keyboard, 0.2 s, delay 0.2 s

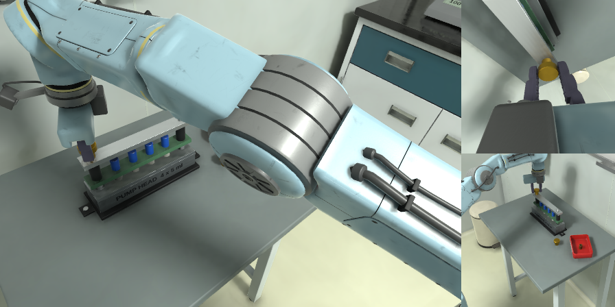R -209 377 402, 0 100 0, 32 0 -95, 28. Camera 527, 6 69 72, 100 -8 0

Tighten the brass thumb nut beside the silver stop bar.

> d4 s1 e17 x10
